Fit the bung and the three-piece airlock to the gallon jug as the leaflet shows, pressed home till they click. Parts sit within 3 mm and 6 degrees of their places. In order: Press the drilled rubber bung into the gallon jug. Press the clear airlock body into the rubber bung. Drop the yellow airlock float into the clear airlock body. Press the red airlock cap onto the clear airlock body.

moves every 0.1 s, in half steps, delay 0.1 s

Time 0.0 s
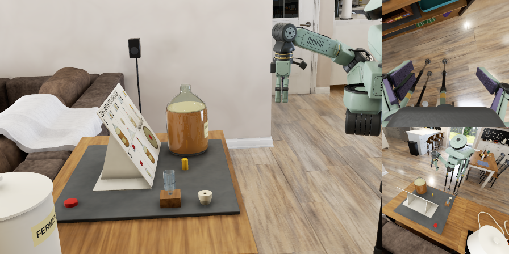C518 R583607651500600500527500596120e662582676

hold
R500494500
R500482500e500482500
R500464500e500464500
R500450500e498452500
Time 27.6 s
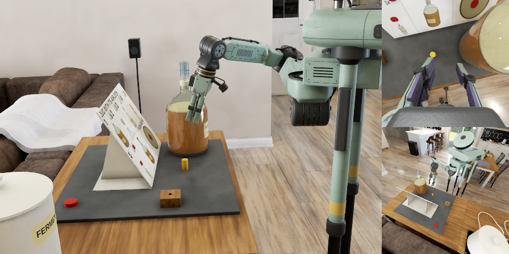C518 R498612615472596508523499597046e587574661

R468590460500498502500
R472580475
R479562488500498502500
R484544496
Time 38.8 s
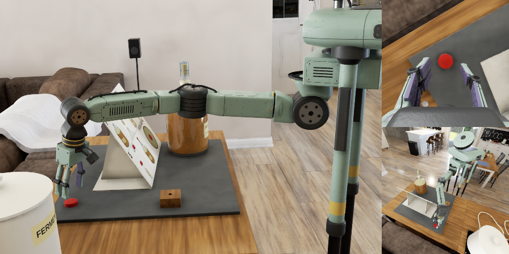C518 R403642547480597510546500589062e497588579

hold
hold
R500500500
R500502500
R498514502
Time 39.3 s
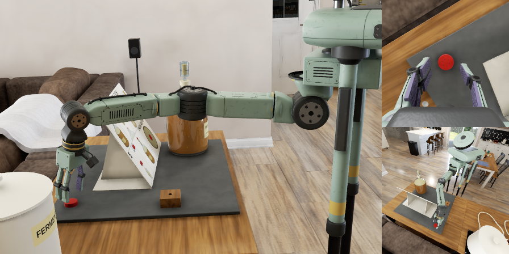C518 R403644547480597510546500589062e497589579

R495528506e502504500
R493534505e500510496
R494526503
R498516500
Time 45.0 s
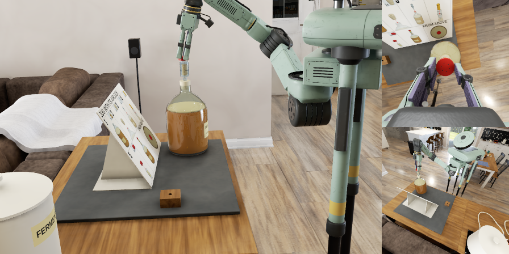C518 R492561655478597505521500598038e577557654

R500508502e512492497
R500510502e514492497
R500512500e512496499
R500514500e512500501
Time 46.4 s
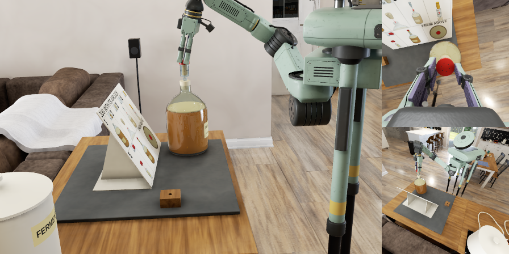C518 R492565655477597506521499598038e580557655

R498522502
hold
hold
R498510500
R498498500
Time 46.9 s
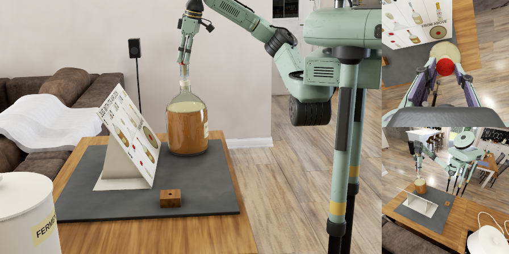C518 R492565655477597506521500598038e581557655

R500496500
R500494500
hold
hold
R500494500500500500518
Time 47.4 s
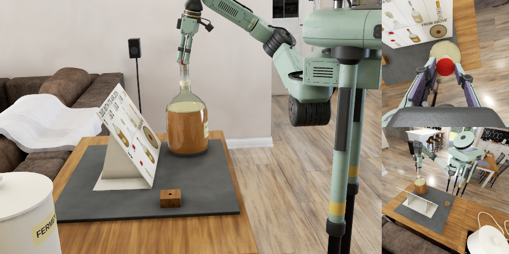C518 R492565655478598505521500598038e580557654

hold
hold
hold
hold
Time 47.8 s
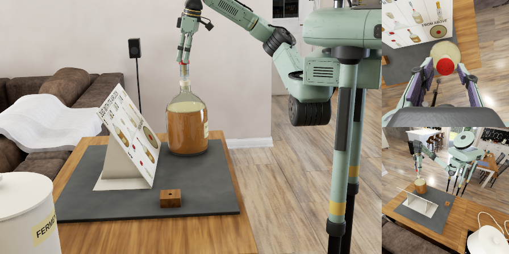C518 R492564655478597505521500598055e579556654

hold
hold
R500502500
hold
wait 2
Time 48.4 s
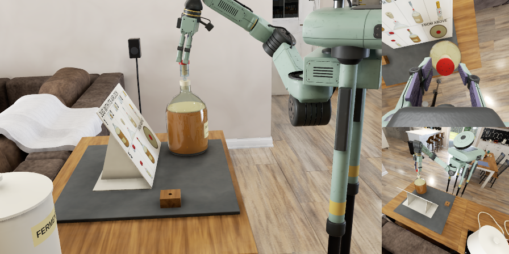C518 R492564655478598505521500598056e579556654

R510484497500500502516
R523472494
R539476490502500504500e539490496
R552490487501500506500
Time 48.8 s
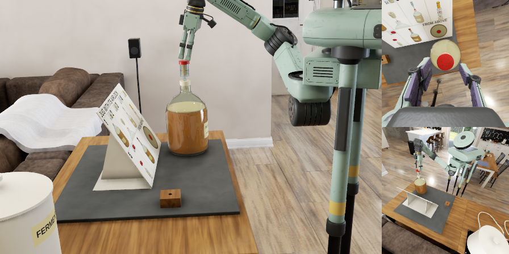C518 R495561654477597505521500598063e581555654

R564494484503500510500
R570490485501500510500
R562488486501500508500e571502493
R543492490500500504500e562484482
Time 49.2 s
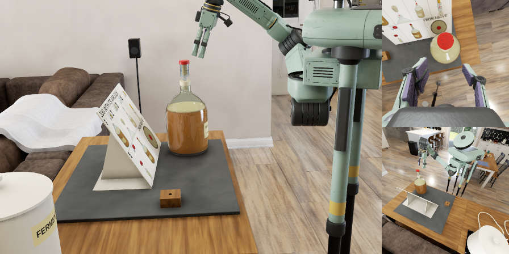C518 R508559652470595507521500598072e594558655

R521496492500500502500e536484486
hold
R500500500
hold
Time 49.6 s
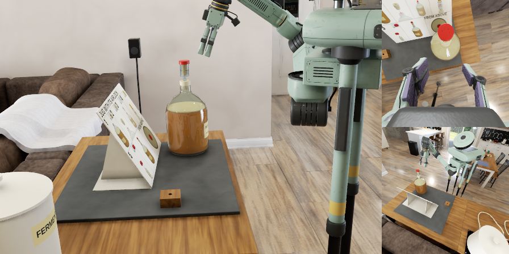C518 R512558650469595507522500598072e603555653

hold
hold
hold
hold
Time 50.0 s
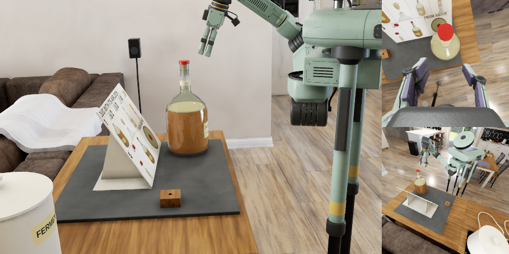C518 R512558650469595507521500598072e603555653

hold
hold
hold
hold
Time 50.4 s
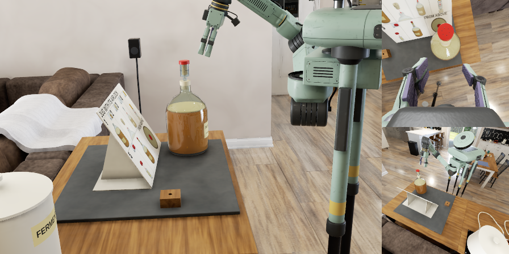C518 R512558650469595507521500598072e603555653

done
